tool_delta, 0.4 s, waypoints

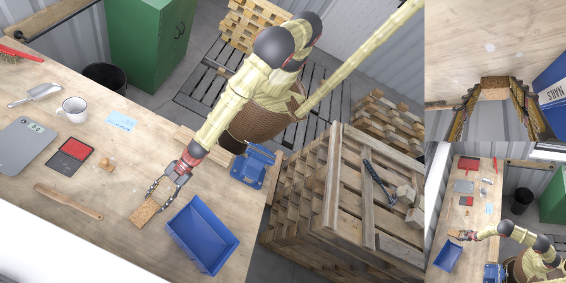R 28 893 229, -46 68 -57, 78 0 -62, 61. Camera 927, 24 83 50, 96 -28 0

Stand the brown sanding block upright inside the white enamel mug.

R449459445498495470489
